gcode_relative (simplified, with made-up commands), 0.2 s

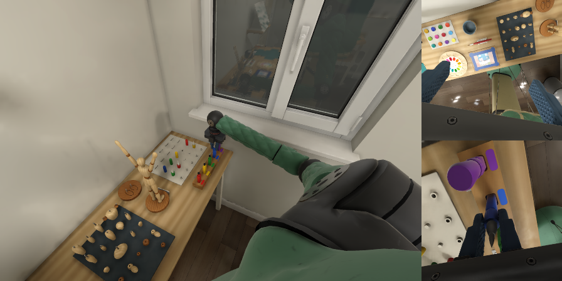R 696 -505 895, 0 0 -100, -92 -40 0, 19. L 563 308 1551, 0 0 -100, 0 -100 0, 110. Base. Head -37 43. Camera 127 -50 1652, 58 -43 -69, -60 -80 0

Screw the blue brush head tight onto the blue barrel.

T1 G91 G1 X0.0 Y0.0 Z0.0 A0.0 B0.1 C-23.7 S16.6
